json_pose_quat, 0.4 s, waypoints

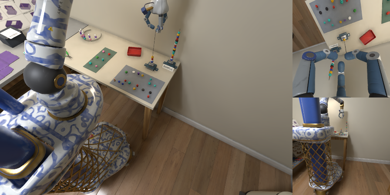R 570 -152 1073, 1 0 -100, 76 65 0, 20, tips 0 -18 132, 15 9 132, -15 9 132. Base. Camera -61 -405 1479, 50 21 -84, 47 -88 6
{"arm": {"position": [0.570, -0.152, 1.073], "rotation": [0.003, 0.416, 0.909, -0.001], "gripper": 0.020, "thumb": [0.000, -0.018, 0.132], "index": [0.015, 0.009, 0.132], "middle": [-0.015, 0.009, 0.132]}, "base": [0.000, 0.000, 0.000]}

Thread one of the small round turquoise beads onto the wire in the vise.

{"arm": {"position": [0.518, -0.178, 0.927], "rotation": [0.002, 0.352, 0.936, -0.001], "gripper": 0.021, "thumb": [0.000, -0.018, 0.133], "index": [0.016, 0.009, 0.132], "middle": [-0.016, 0.010, 0.133]}}
